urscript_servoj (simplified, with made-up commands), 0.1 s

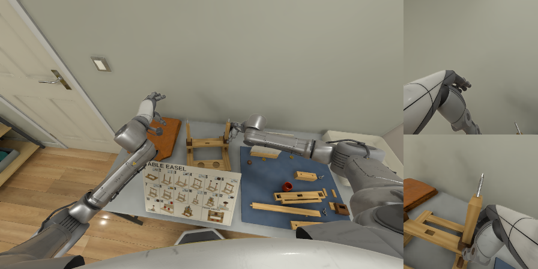R joints 36 50 -64 94 40 -40 76, 643 -215 120, -14 42 -90, 98 -8 -19, 34, tips 14 23 134, 26 73 136, 7 73 136, -11 47 60. L joints 18 29 -37 118 -17 -48 69, 652 111 363, 59 -36 -72, -78 -6 -62, 104, tips 9 10 133, 25 -112 135, 6 -113 135, -11 -113 131. Torso joints 883. Base. Camera 131 -9 825, 62 -7 -79, -11 -99 0
right: servoj([0.6248, 0.8715, -1.1254, 1.6379, 0.6902, -0.6909, 1.3254])
right: rq_move(172)
right: set_thumb([0.014, 0.023, 0.134])
right: set_index([0.026, 0.073, 0.136])
right: set_middle([0.007, 0.073, 0.136])
right: set_ring([-0.011, 0.047, 0.060])
left: servoj([0.3066, 0.4995, -0.6400, 2.0523, -0.2944, -0.8429, 1.1962])
left: rq_move(0)
left: set_thumb([0.009, 0.010, 0.133])
left: set_index([0.025, -0.112, 0.135])
left: set_middle([0.006, -0.113, 0.135])
left: set_ring([-0.011, -0.113, 0.131])
set_torso([0.883])
set_base([0.000, 0.000, 0.0000])

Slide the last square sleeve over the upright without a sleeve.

right: servoj([0.6687, 0.9723, -1.1309, 1.7401, 0.7283, -0.7378, 1.3325])
right: rq_move(135)
right: set_thumb([0.013, 0.016, 0.134])
right: set_index([0.026, 0.083, 0.135])
right: set_middle([0.007, 0.083, 0.135])
right: set_ring([-0.011, 0.046, 0.065])
left: servoj([0.3070, 0.4999, -0.6402, 2.0543, -0.2941, -0.8450, 1.1958])
left: set_middle([0.007, -0.113, 0.135])
set_base([0.000, 0.000, -0.0004])
